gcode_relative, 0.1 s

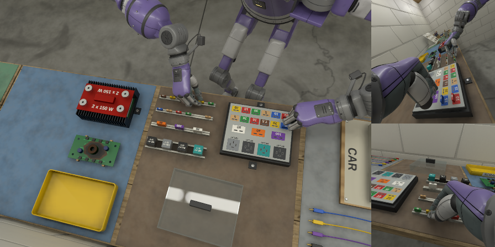R 473 9 24, -8 48 -87, 97 24 5, 0, tips 15 39 125, 16 56 126, 6 44 74, -10 40 66. L 424 287 86, 15 -32 -94, -61 72 -34, 0, tips 21 -44 81, 17 -46 124, 6 -43 74, -10 -40 66. Base. Camera 800 256 827, -27 -28 -92, -54 84 -9

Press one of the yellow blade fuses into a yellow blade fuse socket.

T1 G91 G1 X0.0 Y-0.1 Z1.8
T1 M100 (thumb) 0.0 3.0 -1.2
T1 M100 (index) 0.0 -2.8 -1.3
T1 M100 (middle) 0.5 0.0 -1.0
T1 M100 (ring) 0.0 0.0 -1.0
